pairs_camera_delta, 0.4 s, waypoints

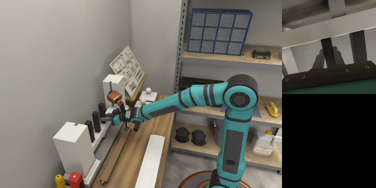R -228 145 1159, -93 10 35, -25 53 -81, 26. Base. Camera 1637, -1 -84 -54

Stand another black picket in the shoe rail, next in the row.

position x=+1 y=+2 z=+1 rotation rx=-0.1 ry=+0.1 rz=-0.2 grip=-26 | base forward=+0 left=+0 turn_left=+0.0
